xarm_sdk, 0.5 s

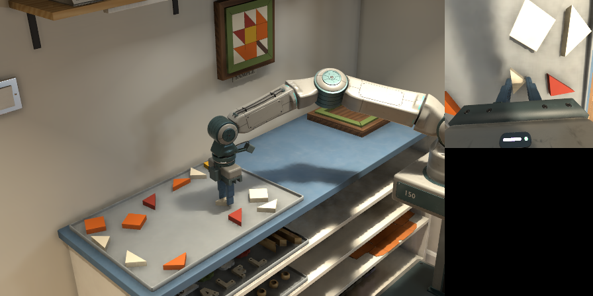R 556 -454 30, 0 0 -100, 16 99 0, 30. Base. Camera 1530 630 918, -60 -67 -44, -73 68 -5
arm.set_servo_cartesian([556.0, -453.8, 29.5, 179.9, 0.0, 171.1])
arm.set_gripper_position(231)
base.move(0.0, 0.0, 0.0)

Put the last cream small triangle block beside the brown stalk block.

arm.set_servo_cartesian([536.1, -454.7, 70.3, 179.9, 0.0, 170.5])
arm.set_gripper_position(200)
